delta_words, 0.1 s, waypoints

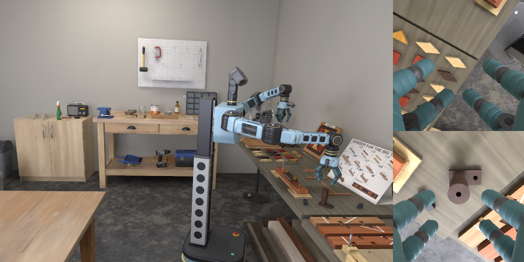R 693 519 1319, 0 100 0, 73 0 -68, 46, tips 19 -31 131, 19 31 131, -19 31 131, -19 -31 131. L 626 313 1924, 0 100 -1, -84 0 -55, 48, tips 19 32 131, 19 -32 131, -19 -13 131, -19 12 131. Base. Camera 660, 1 21 98, 100 -4 0

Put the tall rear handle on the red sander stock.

R down 5 cw 1t500500500i500500500m500500500r500499500 L away 1 open 1t500500500i500500500m500500500r500501499 B500500500
